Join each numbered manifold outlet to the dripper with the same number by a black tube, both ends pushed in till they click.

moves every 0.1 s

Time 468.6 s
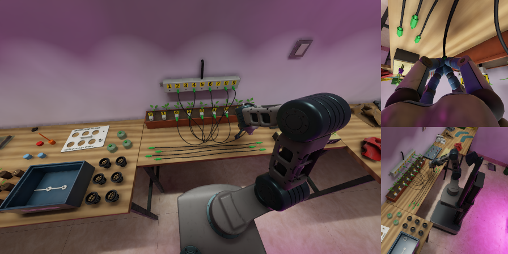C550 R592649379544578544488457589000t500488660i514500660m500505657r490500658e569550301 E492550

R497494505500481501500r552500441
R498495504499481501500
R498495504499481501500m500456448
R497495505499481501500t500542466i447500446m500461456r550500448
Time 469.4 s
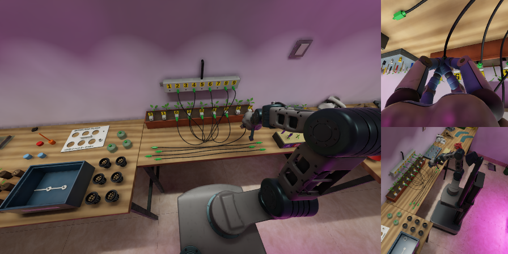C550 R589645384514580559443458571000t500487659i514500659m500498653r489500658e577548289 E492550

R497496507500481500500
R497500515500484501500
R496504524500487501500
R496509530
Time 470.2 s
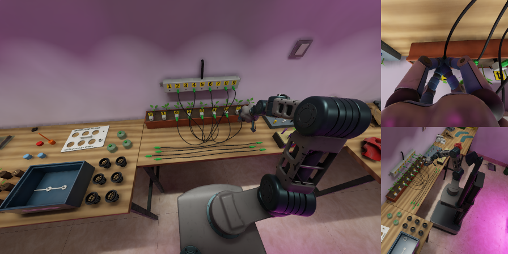C550 R586648401498580560427458554000t500487659i513500659m500498653r489500658e581553304 E492550

hold
hold
hold
hold
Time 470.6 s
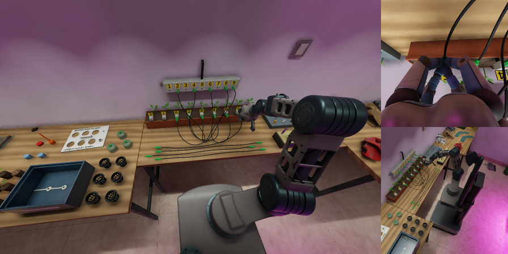C550 R586648402498580560427458554000t500487659i513500659m500498653r489500658e581553305 E492550

hold
hold
hold
R499500501500499500500
R499500503
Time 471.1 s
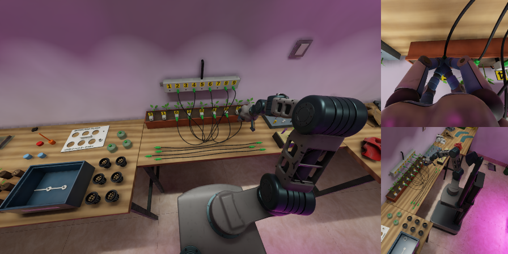C550 R586648402498580560427458554000t500487659i513500659m500498653r489500658e581553305 E492550

R500499505500499500500
R500499506
R499500506e501504503
R499501505
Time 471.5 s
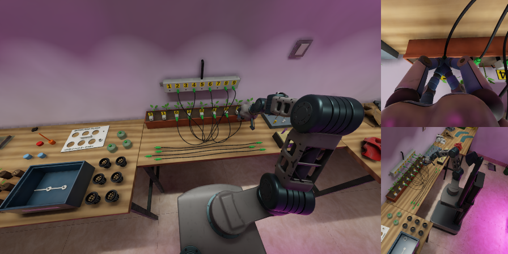C550 R585648404497580560426458553000t500487659i513500659m500498653r489500658e581554307 E492550

R499500505
R499500506
R500499507
R500498507
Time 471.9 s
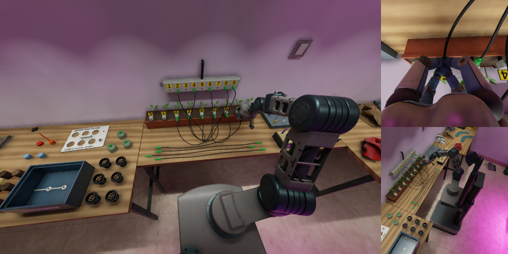C550 R585648406497580560427458553000t500487659i513500659m500497653r489500658e581555309 E492550

R499499509
R499500509
R499499510
R499499512
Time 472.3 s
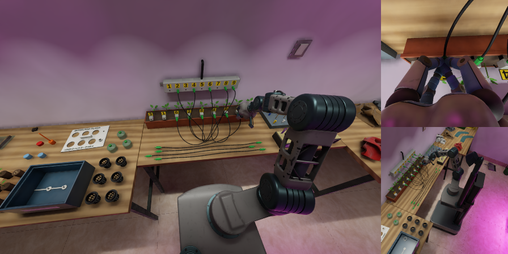C550 R585648408497581559427458554000t500487659i513500659m500497652r489500658e581555310 E492550

R499499514t500545462m500460451
R499499515
R500501502500500500500
R500501501501500500500
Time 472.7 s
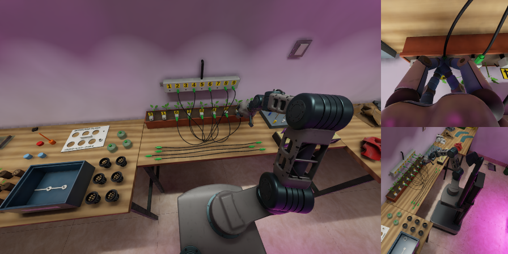C550 R585647409497581558427459554000t500487659i513500659m500497652r489500658e581555311 E492550

hold
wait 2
R500501502
Rm500460452r553500441
R500500501501500500500t500539470i450500451m500467463r548500452
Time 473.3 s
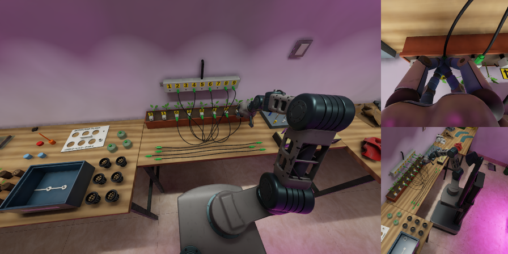C550 R585647408497581559427458554000t500487659i513500659m500497652r489500658e581555310 E492550

R500500499t500518487i473500479m500491489r524500480
R500500499501500500500t500496496i502500495m500519503r495500496
R500500498t500489498i510500498m500527506r488500499
R500500497t500489499i512500499
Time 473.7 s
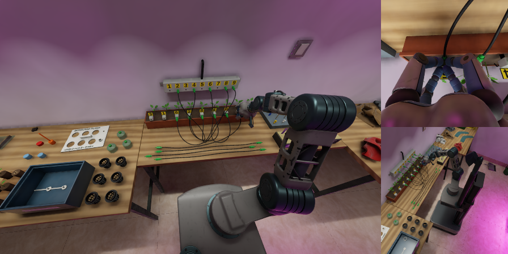C550 R585647408497580560426458553013t500480656i518500656m500513654r482500656e581555310 E492550

R500500496t500489501i511500500
R501494493t500497501i505500501
R502485488t500501501i500500501
R502478478
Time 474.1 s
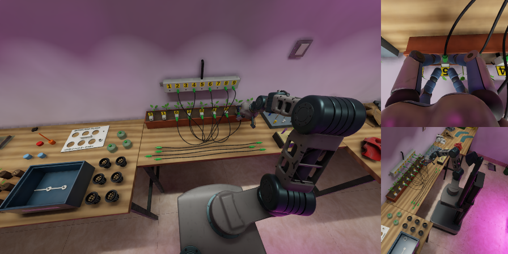C550 R585643404497580560427458553029t500475658i525500657m500524657r477500657e581553306 E492550

R502476470
R503474461
R502473456500499500500
R491476457500495500500
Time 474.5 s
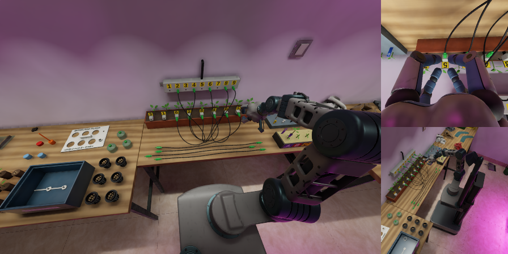C550 R586632387497580561426458552029t500476658i524500658m500524657r477500657e580548287 E492550

R476480462500491500500
R461487472500487500500
R451494482499484501500
R447498488499482501500
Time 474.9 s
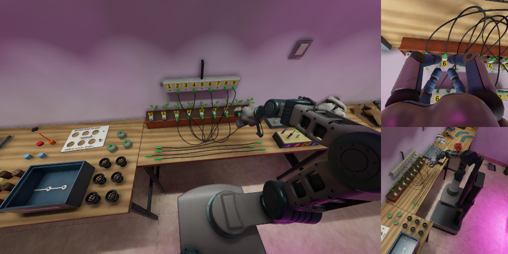C550 R568628376485579559417457536029t500476658i524500658m500524657r477500657e578546273 E492550

R446499491500481500500
R446500491501482500500
R446501491500482500500
R446501491500482501500
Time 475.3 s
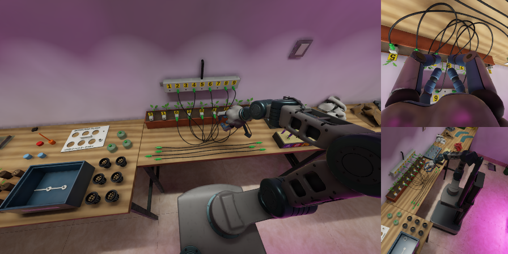C550 R545628372470579553410458513029t500476658i524500658m500524657r477500657e577546273 E492550

R447502491500482501500
R447503491500483501500
R446504491500482500500
R447505491501482500500
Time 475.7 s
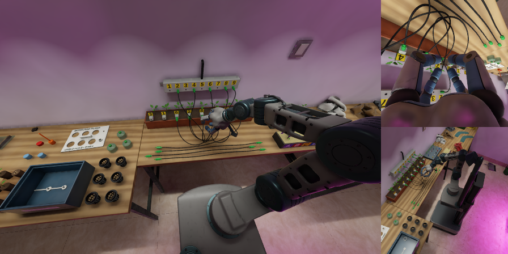C550 R521629368457579544410457489029t500476658i524500658m500524657r477500657e576546279 E492550

R447505492501483501500
R447504492500483501500
R446504492500482501500
R446504492500482501500
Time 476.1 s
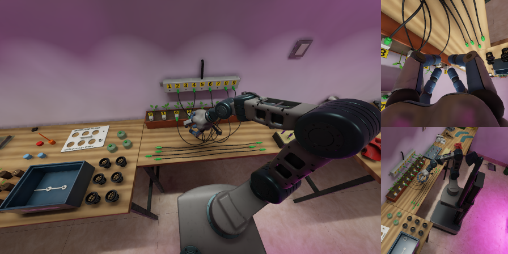C550 R498631364446578531417457466029t500476658i524500658m500524657r477500657e571546291 E492550

R447504493501482501500
R447504493501483500500
R446504493500483500500
R446504493500483501500
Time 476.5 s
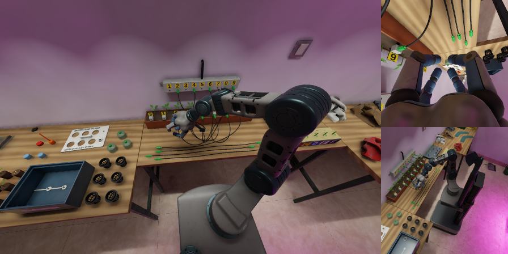C550 R475633361440578517428457445029t500476658i524500658m500524657r477500657e560548304 E492550

R447505494500483501500
R449509494500483501500
R453516495500485501500e468519528
R465526497500489501500e472521524
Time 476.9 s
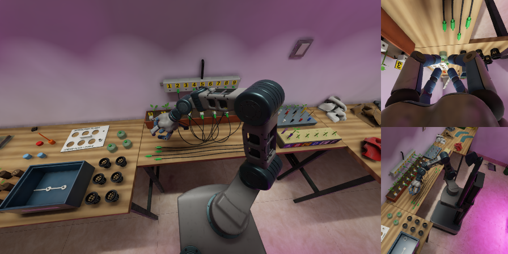C550 R454638358438578502443456430029t500476658i524500658m500524657r477500657e545552317 E492550

R481535497501494501500e477518520
R491539499501497501500e482514516
R498540500e486514514
R501533501e490512511
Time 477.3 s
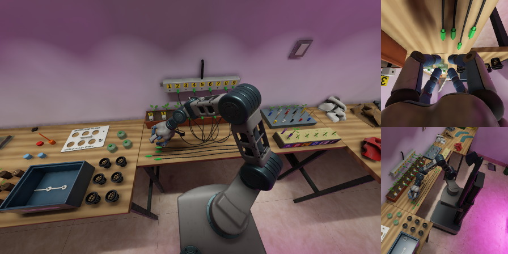C550 R449655357437578500447456428029t500476658i524500658m500524657r477500657e536560325 E492550

R502525501e493510508
R501514500e496506505
R501505500e498503502
Re500501500
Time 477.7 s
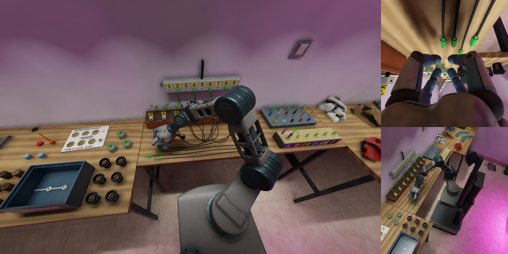C550 R450660358437578500446456428029t500476658i524500658m500524657r477500657e534563327 E492550

hold
R500500500
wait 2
R500511502499500500500
R500522503498501500500
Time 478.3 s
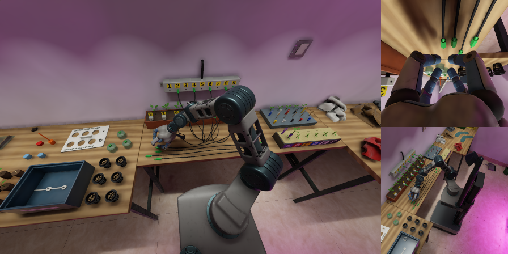C550 R450661358437578500446456428029t500476658i524500658m500524657r477500657e533563328 E492550

R499525504
R500522503
R501516501
R500511501
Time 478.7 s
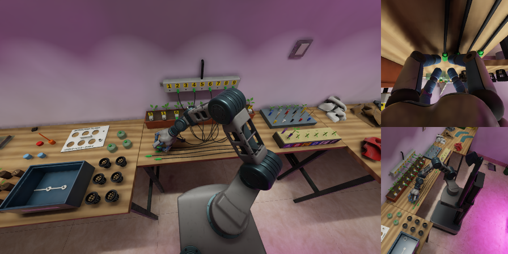C550 R450671359437578499446455429029t500476658i524500658m500524657r477500657e530568332 E492550

R500506500
hold
hold
hold
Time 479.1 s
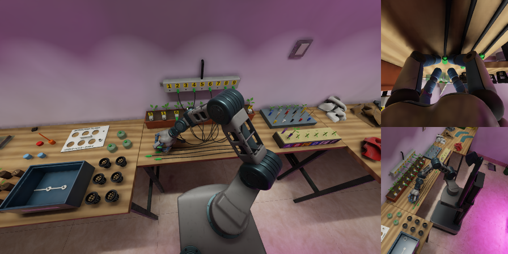C550 R450672359437578499446455429029t500476658i524500658m500524657r477500657e529569333 E492550

hold
hold
Rt500506500i495500500m500495500r504500500
hold
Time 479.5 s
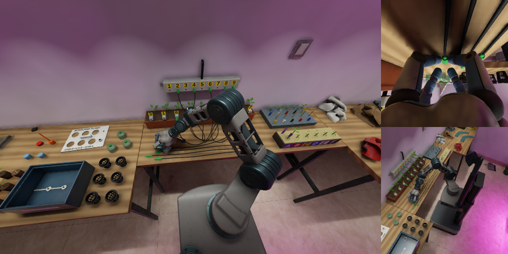C550 R450672359437578499446455429024t500479658i522500658m500522658r478500657e529569333 E492550

Rt500506500i495500500m500495500r504500500
Rt500506500i499500500m500495500r505500500
Rt500506500m500495500
Rt500506499m500495500r505500500
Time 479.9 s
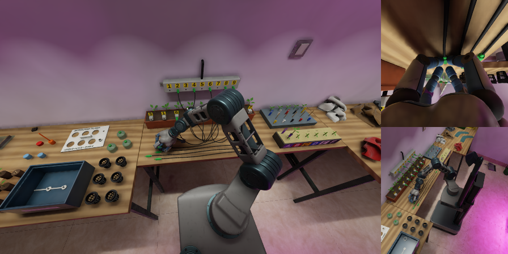C550 R450672359437578499446455429012t500485658i521500658m500516658r483500657e529569333 E492550

Rt500507499m500495500r505500500
Rt500506499m500495500r505500500
Rt500505500m500495500r505500500
Rt500501500m500495500r505500500
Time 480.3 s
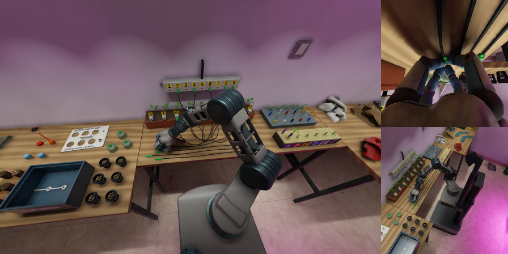C550 R450672359437578499446455429002t500490658i522500658m500511658r487500658e529569333 E492550

Rm500494499r506500499
Rt500500499r507500499
Rt500507496i491500496m500492495r509500495
Rt500516491i478500488m500479486r522500486
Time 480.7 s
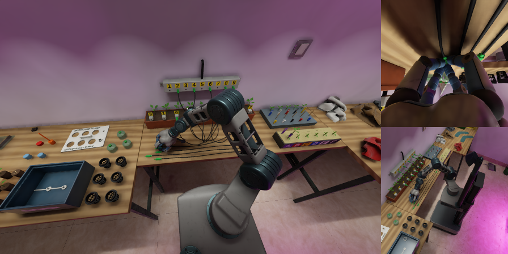C550 R450672359437578499446455429000t500490658i520500658m500509658r489500659e529569333 E492550

Rt500523485i467500479m500468476r533500475
Rt500525484i466500478m500467474r535500473
Rt500520488i475500486m500475482r528500481
Rt500518489i478500488m500477484r525500483
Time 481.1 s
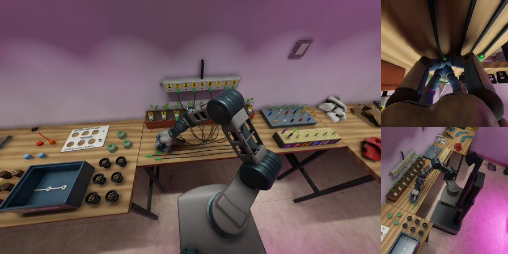C550 R450672359437578499446455429000t500491658i518500656m500507656r490500658e529569333 E492550

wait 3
R500501500
hold
R500500500
hold
hold
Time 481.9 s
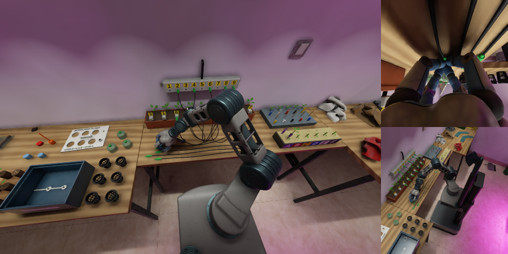C550 R450672359437578499446455429000t500491658i518500656m500507656r489500658e529569333 E492550

Rt500519489i479499489
hold
hold
Rt500510495i489500495m500488493r514500493
Rt500499500i500500499m500499500r501500500
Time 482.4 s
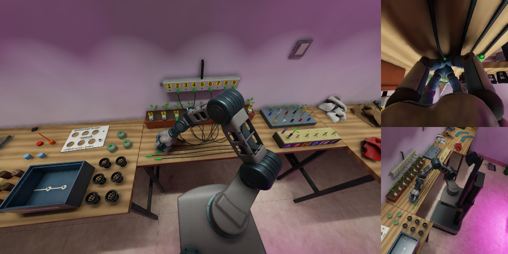C550 R450672359437578499446455429000t500491658i518500656m500507657r489500658e529569333 E492550

Rt500498500i502500500m500502500r498500500
Rt500496499i504500499m500504499r496500499
Rt500488499i510500500m500512499r491500498
Rt500484499i515500501m500513500r490500499
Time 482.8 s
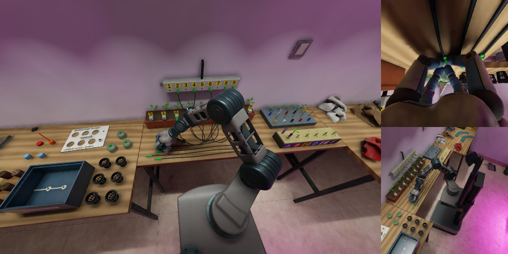C550 R450672359437578499446455429007t500486657i523500656m500512657r484500658e529569333 E492550

Rm500511501
Rt500495500i507500501
Rt500501501i506500502m500503501
Ri506500502m500502500
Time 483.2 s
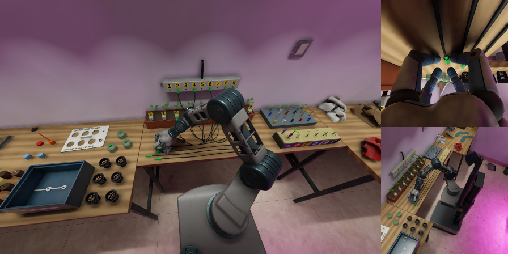C550 R450672359437578499446455429029t500474657i529500656m500522657r476500658e529569333 E492550

Rt500502500
Ri507500503
hold
Ri508500503
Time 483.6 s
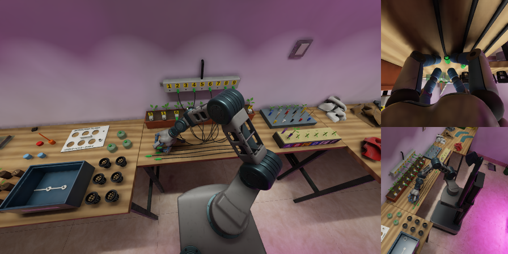C550 R450672359437577499446455429028t500476657i530500656m500524657r476500658e529569333 E492550

R500497499
R500489499i509500503
R500481499
R500476500i497500500
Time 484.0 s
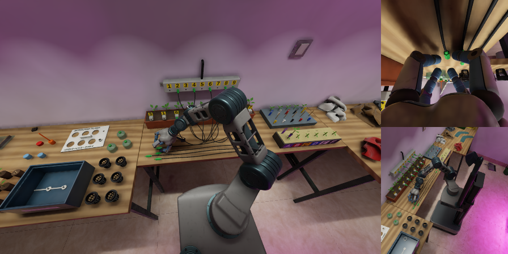C550 R450668359437578499446455429028t500476657i537500659m500524657r476500658e531566331 E492550

R500476500500501500500i491500499
R500480499i487500498
R500487499
hold
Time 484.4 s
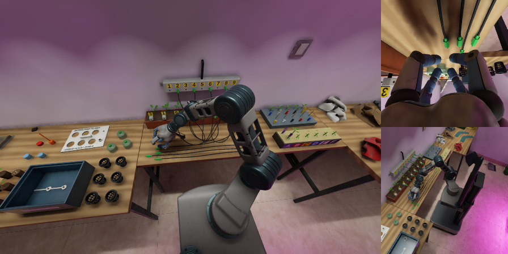C550 R450659359437578500445455429028t500476657i527500658m500524657r476500658e534562328 E492550

Ri497500500
hold
Ri499500500
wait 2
R500507499500496500500
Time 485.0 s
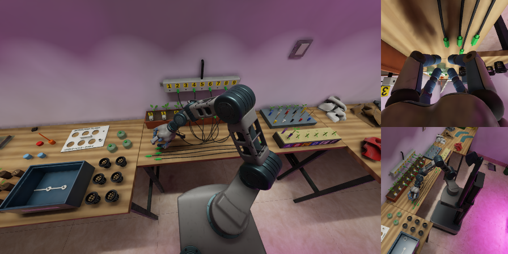C550 R450659359437578500445455429028t500476657i524500658m500524657r476500658e534562328 E492550

R500515499500493500500
R500519499500491500500
R500519499500491500500
R500518499500493500500
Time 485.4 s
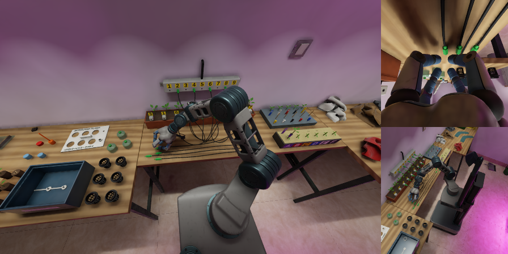C550 R450666358438578492454456423028t500476657i524500658m500524657r476500658e531567333 E492550

R500515500500496500500
R501512500500498500500
R500508500e499507502
R500505499
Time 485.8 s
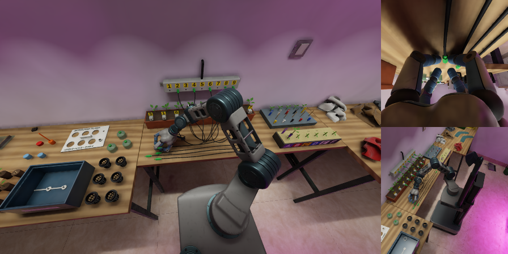C550 R450672358438578490457455421028t500476657i524500658m500524657r476500658e529571336 E492550

hold
hold
hold
hold
